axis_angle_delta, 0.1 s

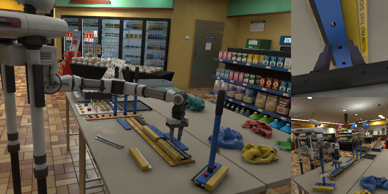R 692 -469 87, 0 1 -100, -91 41 1, 37. Base. Camera -286 -1088 583, 73 64 -24, 66 -74 6

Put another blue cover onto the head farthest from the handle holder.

position: 0.0 -0.1 -0.7; gripper: 2.7
base: 0.0 0.0 0.0
